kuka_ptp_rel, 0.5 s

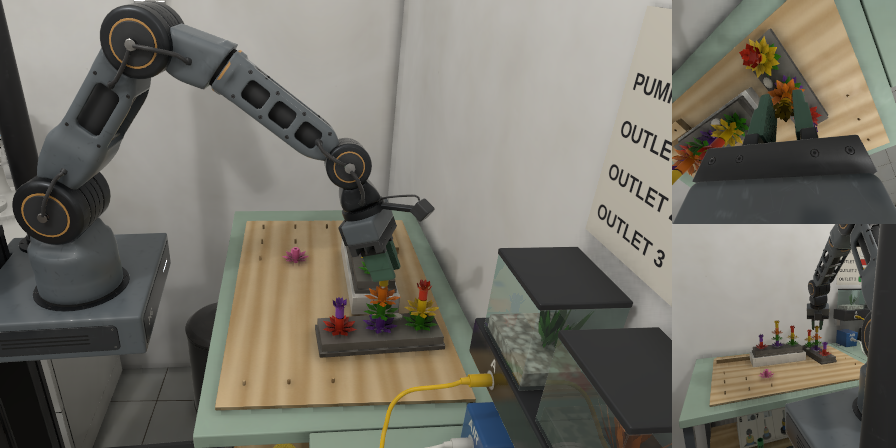R joints 11 27 100 -12 32 -155, 582 -124 156, 35 -18 -92, -46 -89 0, 23. Torso joints 521. Base. Camera 386 -848 613, 14 88 -45, 99 -14 3

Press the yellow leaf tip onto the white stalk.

PTP_REL {A1 -0.02, A2 -0.30, A3 0.34, A4 -0.18, A5 -0.26, A6 0.20}
GRIP(36.0)
